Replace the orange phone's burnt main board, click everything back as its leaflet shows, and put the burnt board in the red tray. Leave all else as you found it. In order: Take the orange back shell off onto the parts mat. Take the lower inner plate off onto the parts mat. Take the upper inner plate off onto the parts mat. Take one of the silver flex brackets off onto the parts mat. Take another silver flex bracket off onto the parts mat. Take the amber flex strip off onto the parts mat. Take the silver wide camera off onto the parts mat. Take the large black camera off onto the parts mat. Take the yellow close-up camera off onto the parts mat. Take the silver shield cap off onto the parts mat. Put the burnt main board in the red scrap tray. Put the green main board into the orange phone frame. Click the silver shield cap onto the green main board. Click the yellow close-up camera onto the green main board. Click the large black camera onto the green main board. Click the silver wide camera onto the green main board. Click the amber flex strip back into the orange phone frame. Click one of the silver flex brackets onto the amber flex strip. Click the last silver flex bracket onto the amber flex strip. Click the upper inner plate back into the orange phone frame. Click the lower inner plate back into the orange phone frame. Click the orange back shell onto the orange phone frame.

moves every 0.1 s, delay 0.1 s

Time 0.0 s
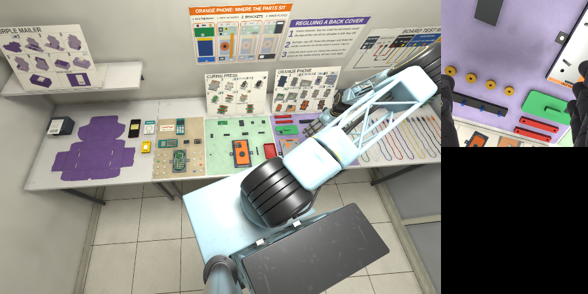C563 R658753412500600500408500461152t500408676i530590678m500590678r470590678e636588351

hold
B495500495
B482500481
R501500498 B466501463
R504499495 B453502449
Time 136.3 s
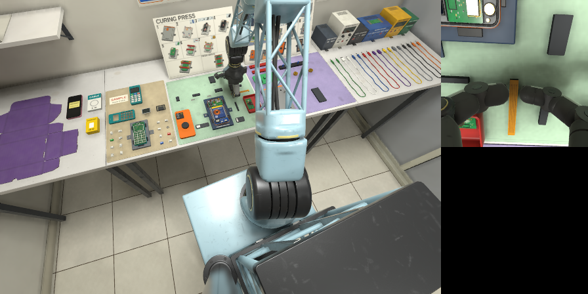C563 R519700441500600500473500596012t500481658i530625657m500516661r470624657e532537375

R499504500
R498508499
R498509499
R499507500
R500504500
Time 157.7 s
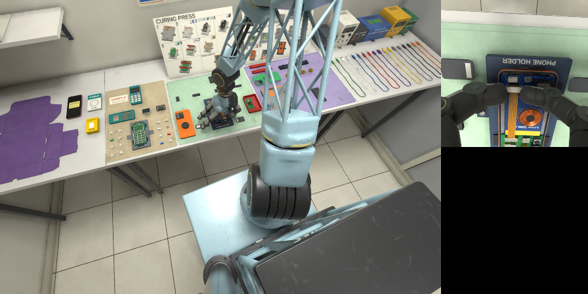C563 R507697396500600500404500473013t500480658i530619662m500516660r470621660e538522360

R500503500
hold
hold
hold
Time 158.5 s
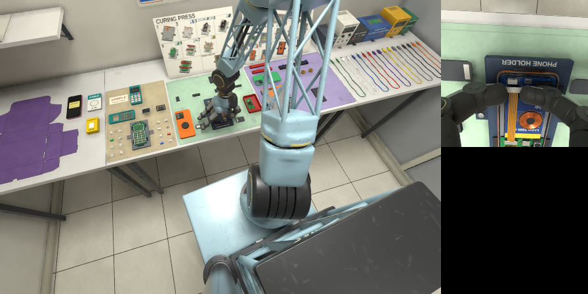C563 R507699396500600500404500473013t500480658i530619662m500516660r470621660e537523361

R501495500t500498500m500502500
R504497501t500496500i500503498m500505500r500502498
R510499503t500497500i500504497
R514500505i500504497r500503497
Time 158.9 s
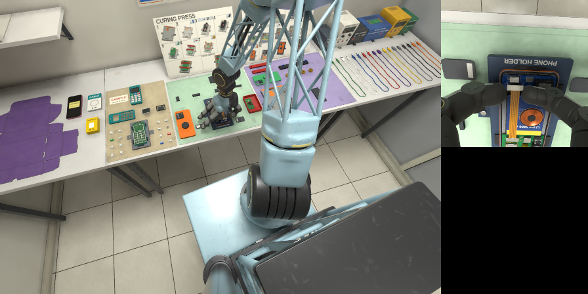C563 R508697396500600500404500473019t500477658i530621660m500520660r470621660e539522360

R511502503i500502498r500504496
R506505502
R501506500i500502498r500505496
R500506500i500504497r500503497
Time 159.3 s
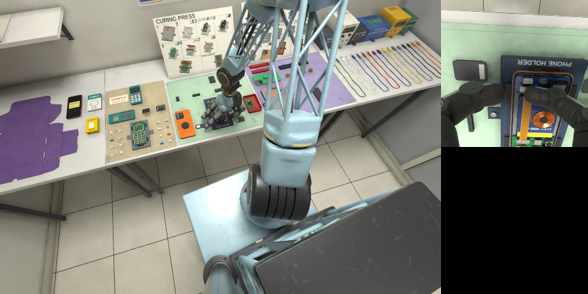C563 R512698397500600500404500473022t500476658i530622660m500522659r470621660e542523361

R500508500r500504497
R501509500i500502498e498506506
Rm500501504e498505505
hold
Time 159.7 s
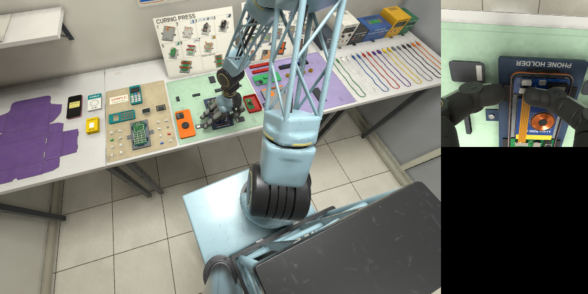C563 R512699397499600500404499473022t500476658i530625657m500521656r470625657e542524362

R502506500500500499500m500502506
Rm500502507
hold
R502503500m500502508
R502497500m500503508
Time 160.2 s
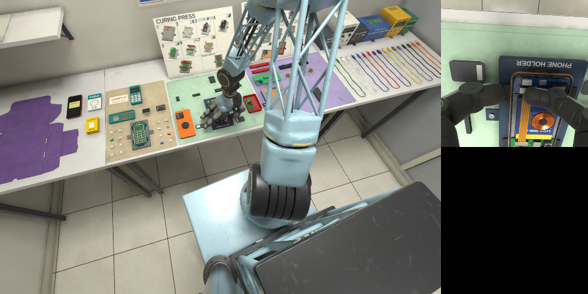C563 R511699397499600500404499472022t500476658i530625657m500521657r470624658e543523362

R502494500500499499500
R503494500501496499500m500503505
R506495500502485500500
R511495500503469501500m500501500
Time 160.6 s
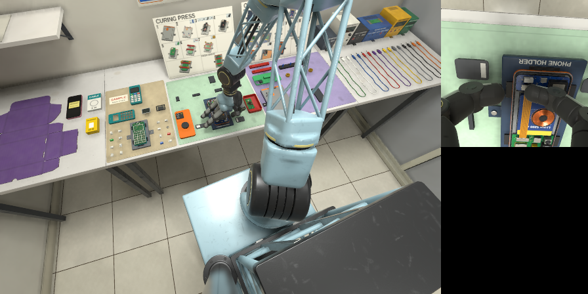C563 R512697397499600500404500470024t500476658i530625657m500523664r470624658e543522360

R516497500504459502500m500499496
R517499501503459503500m500498495
R516500500503462504500
R516500501502465504500
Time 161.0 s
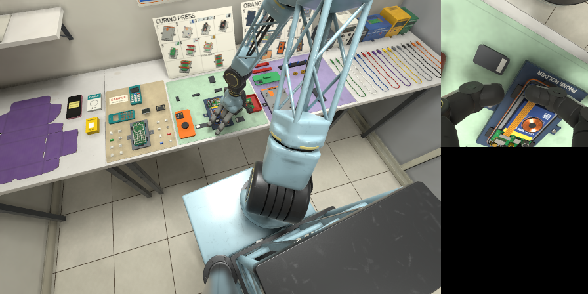C563 R518695397496600504430500429023t500476658i530625657m500523662r470624658e554522358

R515501501502467504500
R514502502501468504500
R514503501501468504500
R513504501501465504500
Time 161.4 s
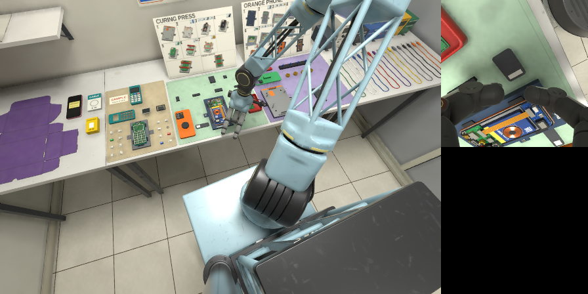C563 R523696398490599503471500404023t500476658i530625657m500522660r470624658e574527357

R511507501500463505500
R508509501499468504500
R505510501499480503500
R500508500500490501500
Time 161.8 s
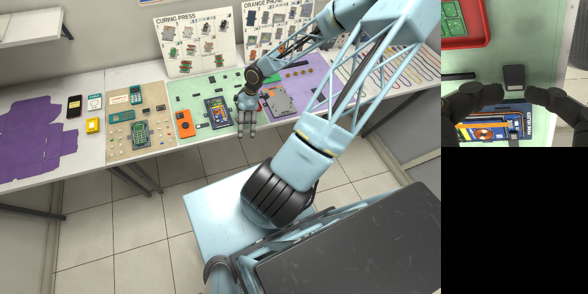C563 R528698398484599496519500402023t500476658i530625657m500522660r470624658e595538356

hold
hold
hold
hold
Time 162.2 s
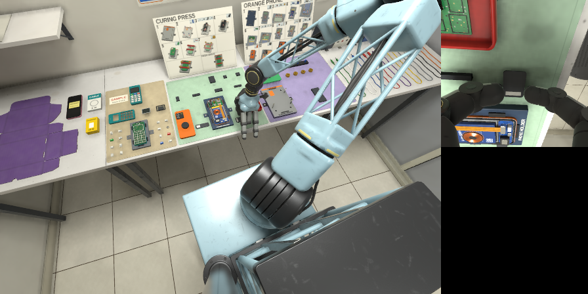C563 R528700398484599495528500404023t500476658i530625657m500522660r470624658e598542358

R500503500500501500500t500498500m500502500
R500506500m500503500
R500507500500501500500
R500506500
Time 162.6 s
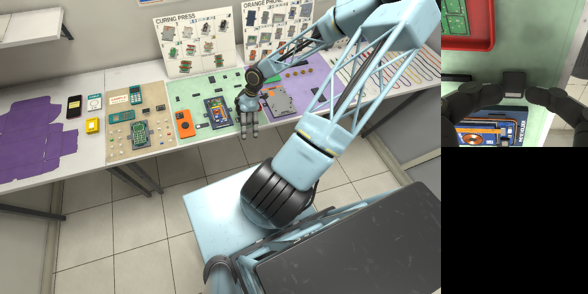C563 R528701398484599495527500404025t500475658i530625657m500523660r470624658e598542359

hold
hold
hold
R500500500t500503500m500498500
Rt500506500m500495500
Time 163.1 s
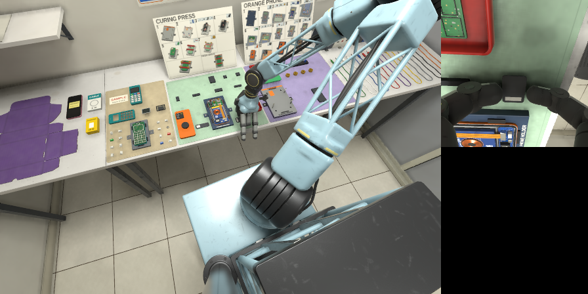C563 R528703398484599495526500404027t500474658i530625657m500525660r470624658e598543360

Rm500495500
Rm500495500
Rt500500499i500499501m500497498r500500499
Rt500500498i500494505m500496497r500497502
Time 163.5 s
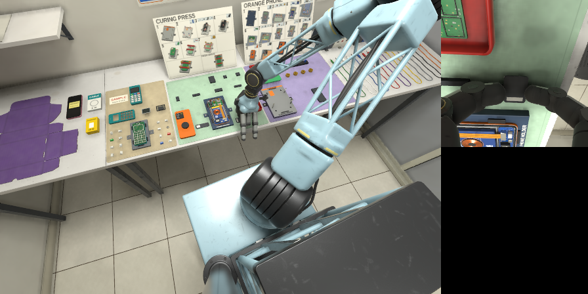C563 R528703398484599495526500404022t500477659i530625657m500522661r470624658e598543360

Ri500493506r500496503
Ri500493506r500498502
Ri500493505m500498499r500501500
hold
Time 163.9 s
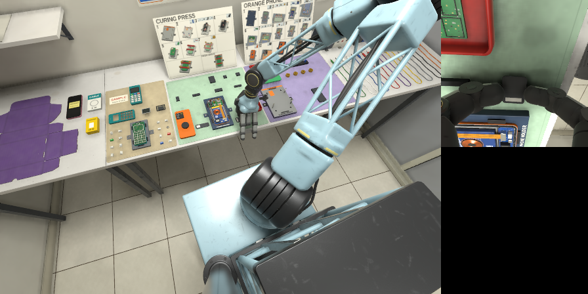C563 R528703398484599495526500404022t500476658i530618663m500521660r470616665e598543360

hold
R500491500500503500500t500502499i500497502r500497502
R498482501500508500500m500497499r500495503
R491475507500520500500
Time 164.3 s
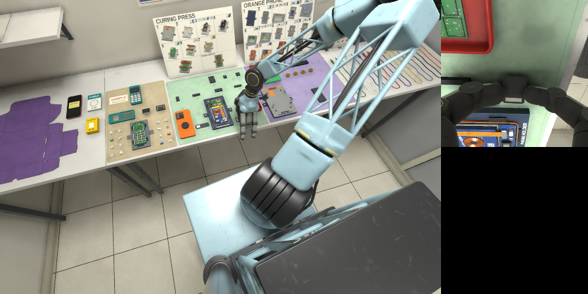C563 R528701398483599496524500403022t500476658i530612666m500521660r470615664e597542359

R483475515500532500500r500496503
R477483521500536500500
R475492522500534500500
R475499522500532500500
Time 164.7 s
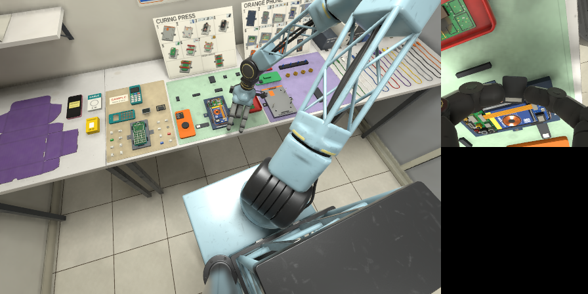C563 R521692404483599503482500402022t500476658i530611667m500521660r470611668e587532356

R476499522501530500500
R476499520501529500500
R478499519501529500500
R478500518500529500500e455495507
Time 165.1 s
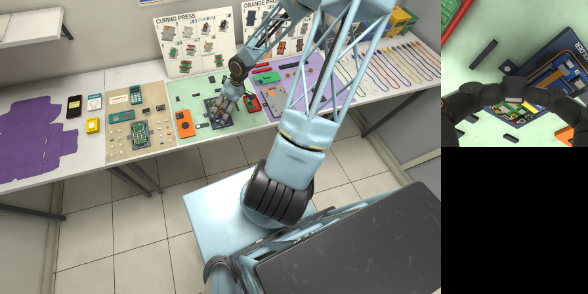C563 R512692413485598510443500418022t500476658i530611667m500521660r470610668e567527360

R478501519500528499500e462499508
R479502519500528499500e464501508
R480504517501528499500e459501507
R485507512501528500500e455500505
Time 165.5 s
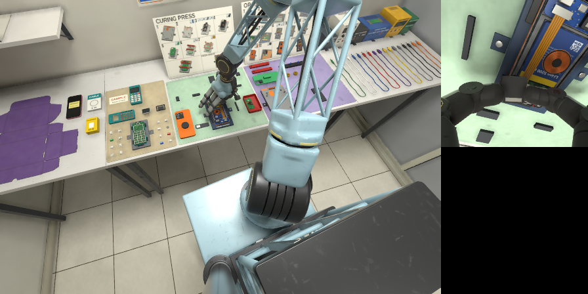C563 R503693421491599514415499447022t500476658i530611667m500521660r470610668e551526364

R491510508501524500500
R497508504500514500500
R499503501500505499500
hold
